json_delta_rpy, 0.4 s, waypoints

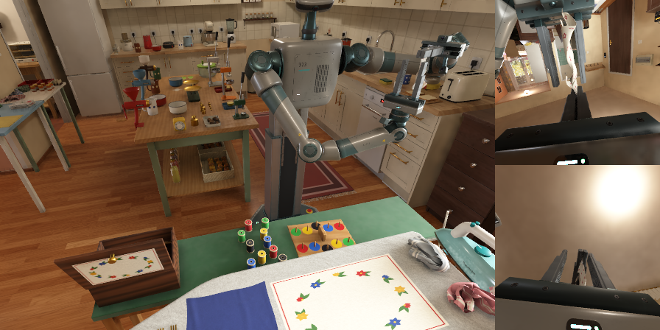R 457 211 1409, 0 0 100, 94 35 0, 51. L 469 218 1443, 35 -94 0, 94 35 0, 2. Base. Camera 1242 -607 1633, -82 21 -54, 27 96 -3

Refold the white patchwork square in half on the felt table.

{"right": {"position": {"x": 12.9, "y": 9.0, "z": 6.4}, "rotation": {"roll": 0.0, "pitch": 0.1, "yaw": 0.0}, "grip": 0.35}, "left": {"position": {"x": -0.4, "y": 0.1, "z": 0.3}, "grip": 0.00}, "base": {"forward": 0.1, "left": 0.0, "turn_left": 0.0}}
